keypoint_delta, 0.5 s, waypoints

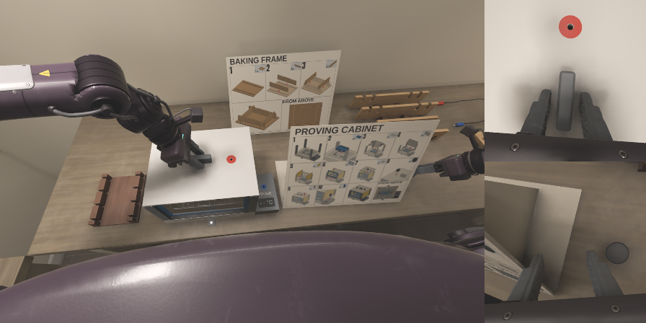R 586 590 304, -39 88 27, 88 28 38, 47. L -121 473 277, 37 93 3, 10 0 -100, 32. Base. Head -6 60. Camera 686, 0 87 50, 100 0 0

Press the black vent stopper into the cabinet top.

R436517524471473507475501489 L504499500499501500499501500 B500499496
